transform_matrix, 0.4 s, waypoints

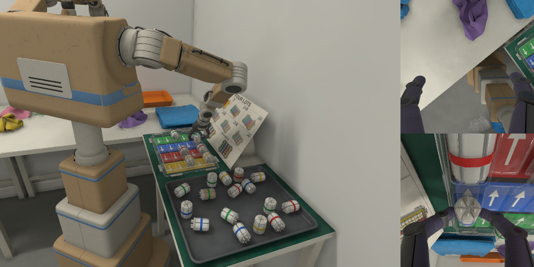R 416 -301 39, 37 30 -88, -63 77 0, 33, tips 0 -25 146, 0 25 146. L 413 229 373, 0 0 -100, 0 -100 0, 126, tips 0 75 146, 0 -74 147. Base. Camera -632 -662 634, 85 28 -45, 34 -94 5
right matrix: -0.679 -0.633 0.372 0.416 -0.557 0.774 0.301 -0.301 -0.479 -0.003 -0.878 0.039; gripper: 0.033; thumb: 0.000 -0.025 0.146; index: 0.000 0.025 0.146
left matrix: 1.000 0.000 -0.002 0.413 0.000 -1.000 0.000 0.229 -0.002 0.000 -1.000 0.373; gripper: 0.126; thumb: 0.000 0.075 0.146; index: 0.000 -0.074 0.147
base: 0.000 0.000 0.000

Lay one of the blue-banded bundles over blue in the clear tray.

right matrix: -0.678 -0.633 0.372 0.415 -0.557 0.774 0.300 -0.301 -0.479 -0.004 -0.878 0.042; gripper: 0.040; thumb: 0.000 -0.029 0.146; index: 0.000 0.029 0.146
left matrix: 1.000 0.000 -0.001 0.413 0.000 -1.000 -0.001 0.229 -0.001 0.001 -1.000 0.373
